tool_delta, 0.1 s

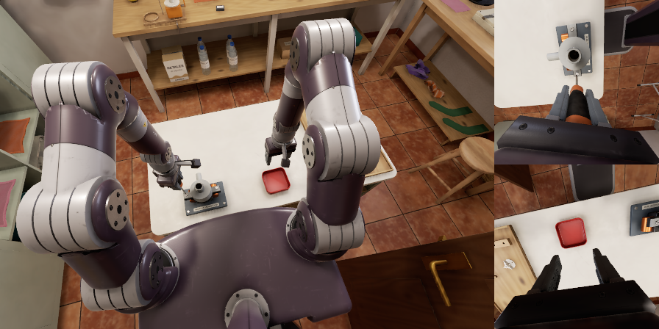R 111 734 397, 0 100 -1, -97 0 -24, 60. L -244 729 300, -3 100 2, -6 2 -100, 30. Base. Head -13 63. Camera 960, 0 89 45, 100 0 0

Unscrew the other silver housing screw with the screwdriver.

R501500500 L500502500500500550470 B500500500
